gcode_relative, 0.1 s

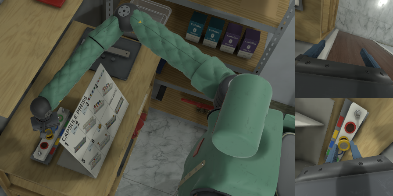R 783 -110 95, 0 0 -100, 82 57 0, 36. L 888 233 208, 0 0 -100, 0 100 0, 110. Base. Camera 287 568 1635, 7 -54 -84, -96 -27 10

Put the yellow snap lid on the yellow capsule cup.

T1 G91 G1 X0.1 Y0.0 Z-1.1 A0.0 B0.0 C0.0 S35.1
